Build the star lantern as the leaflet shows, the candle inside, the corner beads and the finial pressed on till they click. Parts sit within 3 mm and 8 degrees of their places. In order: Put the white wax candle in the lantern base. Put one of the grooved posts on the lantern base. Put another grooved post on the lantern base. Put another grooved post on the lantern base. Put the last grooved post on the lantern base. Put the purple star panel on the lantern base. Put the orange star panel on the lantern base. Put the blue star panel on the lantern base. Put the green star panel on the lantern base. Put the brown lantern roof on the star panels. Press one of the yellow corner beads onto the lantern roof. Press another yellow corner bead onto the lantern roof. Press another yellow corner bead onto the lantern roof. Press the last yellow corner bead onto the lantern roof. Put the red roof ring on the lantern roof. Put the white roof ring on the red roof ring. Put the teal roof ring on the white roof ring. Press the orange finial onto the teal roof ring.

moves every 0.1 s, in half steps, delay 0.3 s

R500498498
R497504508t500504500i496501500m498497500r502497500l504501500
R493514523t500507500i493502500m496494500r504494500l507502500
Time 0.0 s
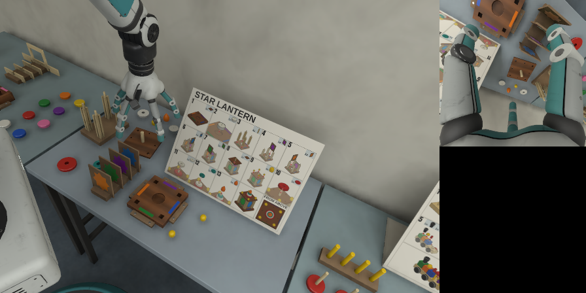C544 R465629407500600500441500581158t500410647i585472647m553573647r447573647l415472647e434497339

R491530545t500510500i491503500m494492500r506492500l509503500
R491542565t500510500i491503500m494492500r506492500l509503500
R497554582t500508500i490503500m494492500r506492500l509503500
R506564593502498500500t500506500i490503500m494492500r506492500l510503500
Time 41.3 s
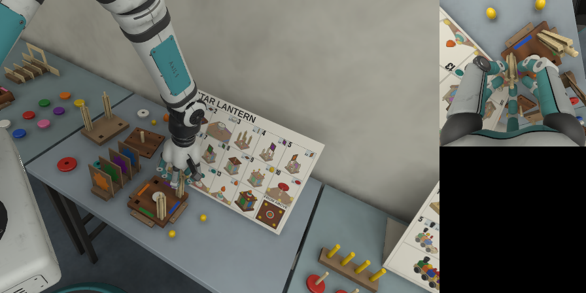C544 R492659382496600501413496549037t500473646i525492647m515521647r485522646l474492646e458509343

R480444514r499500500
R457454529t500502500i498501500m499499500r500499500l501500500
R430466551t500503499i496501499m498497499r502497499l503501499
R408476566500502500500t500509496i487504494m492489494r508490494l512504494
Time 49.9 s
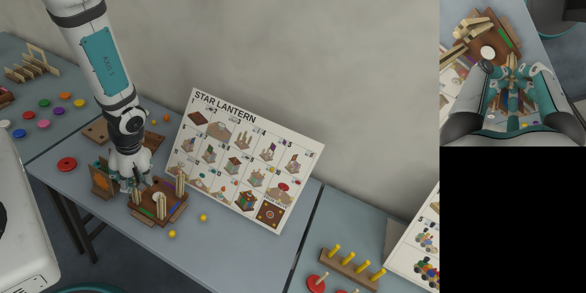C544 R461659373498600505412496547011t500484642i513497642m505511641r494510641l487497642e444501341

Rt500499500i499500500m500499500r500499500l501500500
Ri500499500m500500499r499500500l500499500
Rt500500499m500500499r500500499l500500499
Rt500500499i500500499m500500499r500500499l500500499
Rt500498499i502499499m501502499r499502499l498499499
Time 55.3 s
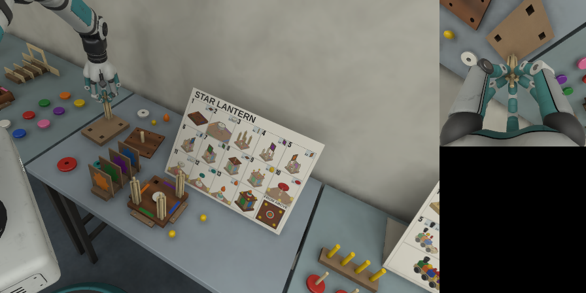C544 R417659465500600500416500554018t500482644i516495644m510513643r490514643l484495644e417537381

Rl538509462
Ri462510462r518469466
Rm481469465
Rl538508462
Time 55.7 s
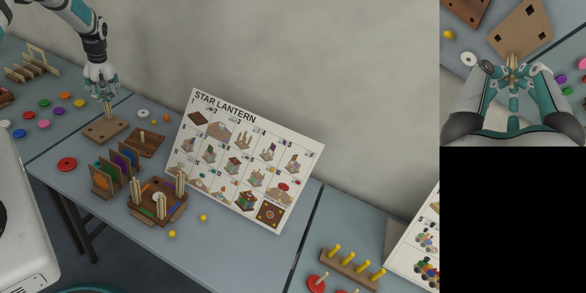C544 R417659465500600500416500554011t500484643i513497642m506511641r495511641l487497642e417537381

R500494496
R500484496
R500472496
R505462490t500530475i462510461m482468465r517469466
R514460483
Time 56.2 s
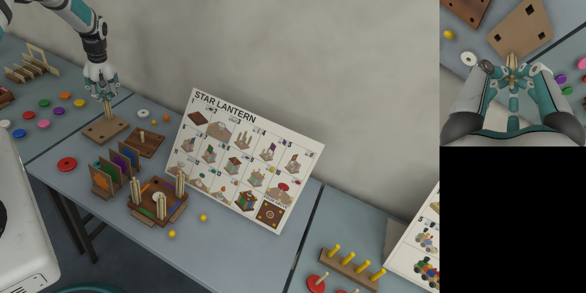C544 R417658465500600500416500554011t500484643i513497642m505511641r495511641l487497642e417537381

R532468463r516469467l539508461
R551478441500498500500
R567484423
R578486410500498500500m483468466r516468468
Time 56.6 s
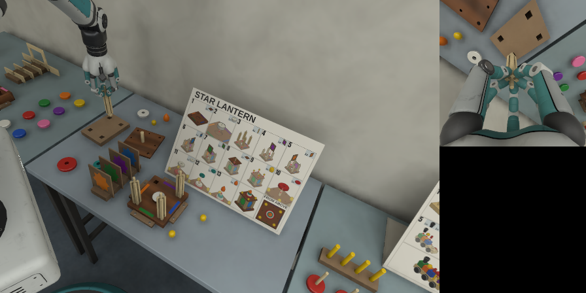C544 R420651463500600500416500554011t500484643i513497642m505511641r495511641l487497642e418532378

R583488404500498500500
R583492402500496500500
R581496402
R581498400498498500500
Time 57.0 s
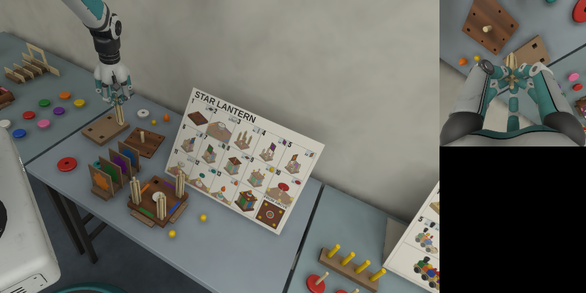C544 R435648446499600501415499553011t500484643i513497642m505511641r495511641l487497642e425520370

R579500400498498500500
R578502398500496500500i461509460m484468466r515468468l539507460
R572506395
R564510394498498498500
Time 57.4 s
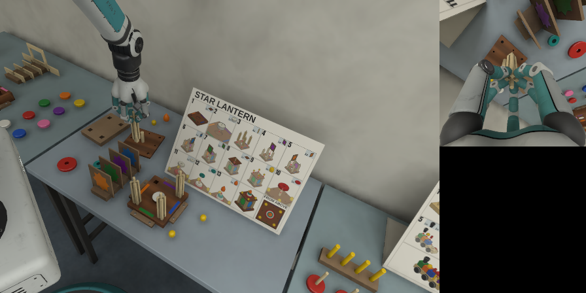C544 R453648425499600501414499551011t500484643i513497642m505511642r495511641l487497642e433511360

R549512401m485468467r514468469
R535512415
R523516440
R512520465
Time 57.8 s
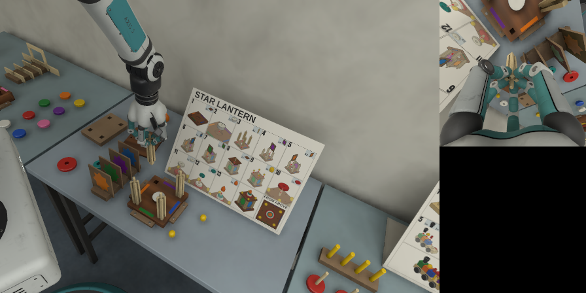C544 R468650403499600501413499549011t500484643i513497642m505511642r495511641l487497642e441505350

R504514484
Rm485468468r513468470
hold
hold
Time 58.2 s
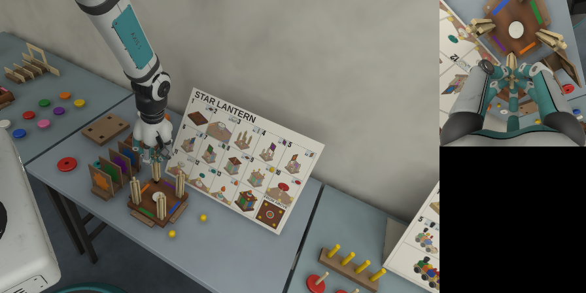C544 R473654393499600501413499549011t500484643i513497642m506511642r495511641l487497642e445504347

R500502498502498502500
R500504498504498504500m486468468r512468470l540508459
R500506496504498504500
R498506496
R498506498i461509459m487468469r512468471
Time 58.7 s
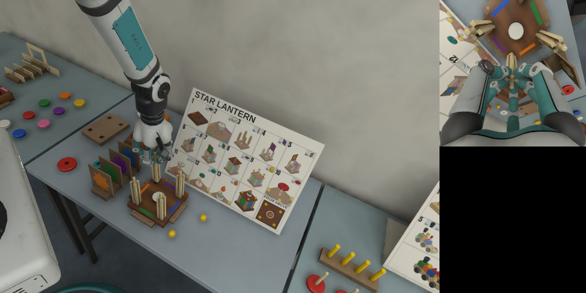C544 R473655393499600501413499549011t500484643i513497642m505511642r494511641l487497642e446505347

R498506498
R500506498
R500506498
R500508498
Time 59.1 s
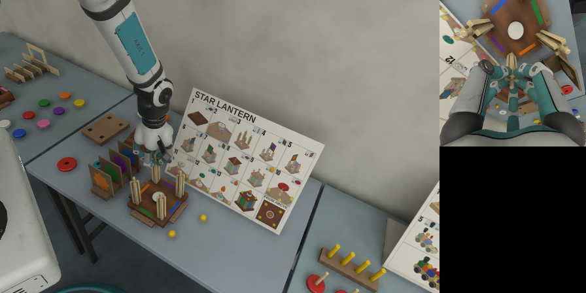C544 R473656392497600502412496548011t500484643i513497642m505511642r494511641l487497642e447506348

R498508496t500531474m488468470r511468472
R498506496
R500504498
R500502498
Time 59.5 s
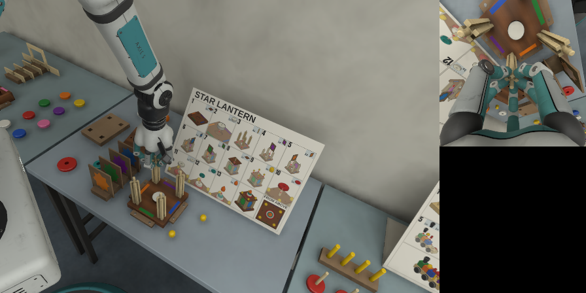C544 R473658393497600502412496548011t500484643i513497642m506511642r494511641l487497642e448507349

Rr510468472l540507458
hold
hold
Rt500517488i476505482m492483487r507482487l525504482
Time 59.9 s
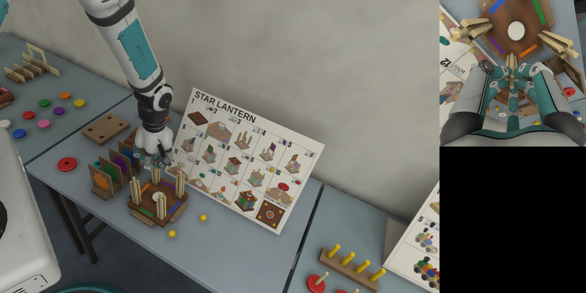C544 R473660393497600502412496548011t500484643i513497642m506511642r494511641l487497642e448508349

Rt500501500i499500500m500499500r500499500l501500500
Rt500499500i501500500m500501500r500501500l499500500
hold
Rt500500499i500500499m500500499r500500499l500500499
Rt500500499m500500499r500500499
Rt500497500i503498500m502502500r498502500l497498500
Rt500497500
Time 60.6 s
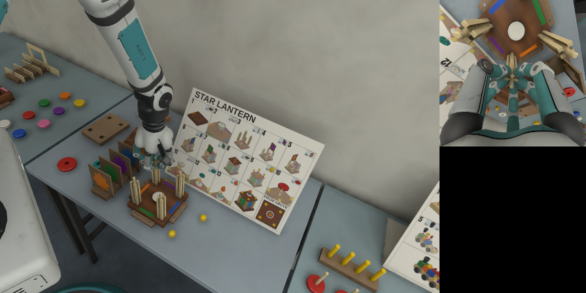C544 R473659393497600502412496548016t500481644i516497643m507513643r493513642l484497643e448507349

Rt500497500i503499500
Rt500497501i505498502m504505502r496505502l495498502
Rt500496502i506497503m506506503r494506503l494498503
Rt500496502i506497503m506506503r494506503l494497503
Rt500497502r496504503l495498502
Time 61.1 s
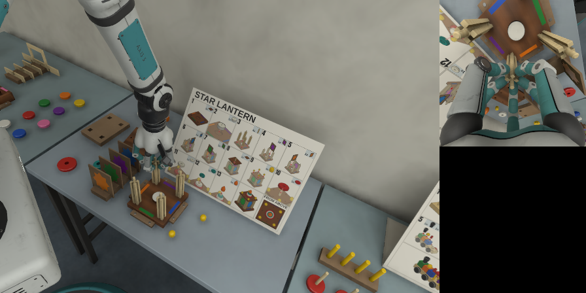C544 R473660393497600502412496548021t500478643i518495643m508515642r491514642l482495643e448508350

Rt500498501i503499501m503503501
Rm502502501r498502501
R498492496
R498480496
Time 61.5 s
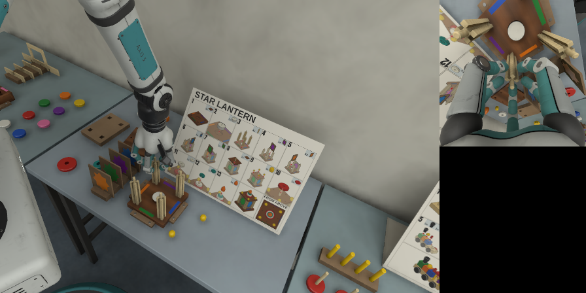C544 R473660393497600502412496548035t500474646i524492646m514521645r485521645l476492646e448508350

R500466498
R500456498
R494450497
R484450496
